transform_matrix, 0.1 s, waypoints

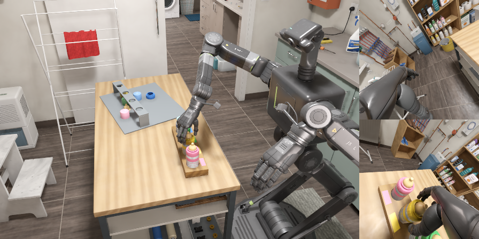R 470 -101 120, 0 -1 -100, 83 56 0, 70, tips 15 4 124, 24 89 125, 7 89 125, -10 40 66, -22 39 59. L 349 397 317, 0 0 -100, -97 -25 0, 96, tips 15 12 123, 21 -106 124, 4 -106 125, -13 -107 122, -28 -104 102. Base. Camera 738 960 950, -17 -81 -55, -98 22 -2
right matrix: -0.555 0.832 0.001 0.470 0.832 0.555 -0.009 -0.101 -0.008 -0.004 -1.000 0.120; gripper: 0.070; thumb: 0.015 0.004 0.124; index: 0.024 0.089 0.125; middle: 0.007 0.089 0.125; ring: -0.010 0.040 0.066; little: -0.022 0.039 0.059
left matrix: 0.246 -0.969 0.003 0.349 -0.969 -0.246 -0.002 0.397 0.002 -0.002 -1.000 0.317; gripper: 0.096; thumb: 0.015 0.012 0.123; index: 0.021 -0.106 0.124; middle: 0.004 -0.106 0.125; ring: -0.013 -0.107 0.122; little: -0.028 -0.104 0.102
base: 0.000 0.000 0.000

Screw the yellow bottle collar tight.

right matrix: -0.626 0.780 0.001 0.472 0.780 0.626 0.000 -0.102 0.000 0.001 -1.000 0.120; gripper: 0.071; little: -0.021 0.039 0.059
left matrix: 0.240 -0.971 0.002 0.350 -0.971 -0.240 -0.002 0.397 0.003 -0.001 -1.000 0.316
base: 0.000 0.001 -0.001
